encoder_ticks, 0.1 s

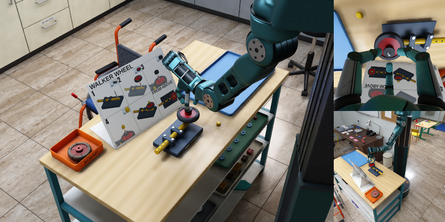R joints 43 27 73 -40 -107 -84, 348 -343 151, 0 0 -100, 85 52 0, 42, tips 0 -29 153, 25 15 153, -25 14 153. Torso joints 830. Base. Camera 161 941 1201, 16 -75 -64, -98 -20 -2
2538,2350,2874,1590,834,1091,42,0,-29,153,25,15,153,-25,14,153,830,0,0,2048

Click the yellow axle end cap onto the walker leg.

2551,2345,2925,1580,806,1049,34,0,-25,152,22,13,152,-21,12,152,830,0,0,2048
